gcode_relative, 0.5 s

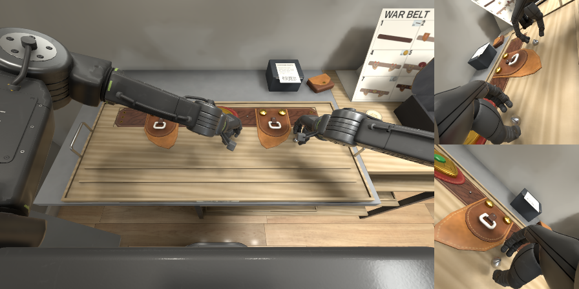R 472 -268 40, 0 0 -100, 100 -1 0, 30, tips 12 18 104, 20 60 105, 5 61 105, -8 34 55, -18 33 50. L 467 -45 40, 0 0 -100, -77 64 0, 31, tips 13 -18 104, 20 -61 105, 5 -61 105, -8 -34 55, -18 -32 50. Base. Head 0 58. Camera 123 -2 552, 53 0 -85, 0 -100 0

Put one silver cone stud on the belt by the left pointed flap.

T1 G91 G1 X-0.7 Y0.1 Z-9.9 A0.0 B0.2 C-0.2 S29.7
T2 G91 G1 X0.1 Y-0.2 Z-10.6 A0.0 B0.0 C0.0 S30.8
